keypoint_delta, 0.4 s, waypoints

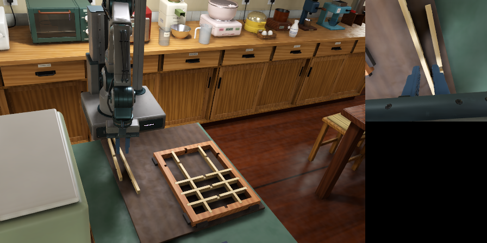R -133 759 889, 0 100 -1, -97 0 -23, 20. Base. Camera 1627, 7 56 82, 99 -12 0

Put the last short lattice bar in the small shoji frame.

R469507507499501506502501495 B500500500
